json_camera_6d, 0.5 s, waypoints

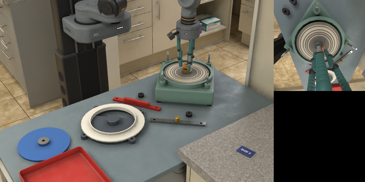R 220 -119 1799, 3 85 53, 96 13 -26, 37. Base. Camera 993, -3 -85 -53
{"arm": {"position": [0.220, -0.119, 1.799], "rotation": [0.283, -0.515, 0.809, 0.959, 0.126, -0.255], "gripper": 0.037}, "base": [0.000, 0.000, 0.000]}

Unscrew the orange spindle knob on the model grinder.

{"arm": {"position": [0.220, -0.119, 1.799], "rotation": [0.663, -0.414, 0.624, 0.748, 0.334, -0.573], "gripper": 0.037}, "base": [0.000, 0.000, 0.000]}
